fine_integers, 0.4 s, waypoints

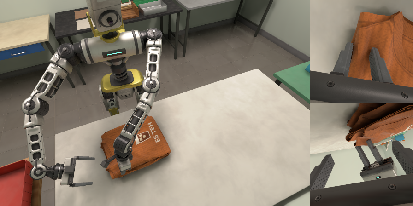R 534 -243 104, 10 88 -46, -97 18 13, 101. L 558 -100 79, 12 -22 -97, -98 -17 -9, 30. Base. Camera 862 19 912, -61 14 -78, 27 96 -4
53380,-24254,10351,-13439,17513,9618,10079,55850,-9959,7910,23079,-19587,3681,2986,0,0,0

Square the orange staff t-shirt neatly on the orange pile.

52959,-25616,12190,-13779,17029,9733,11000,55754,-9337,11484,23167,-19759,3444,2987,-20,0,0
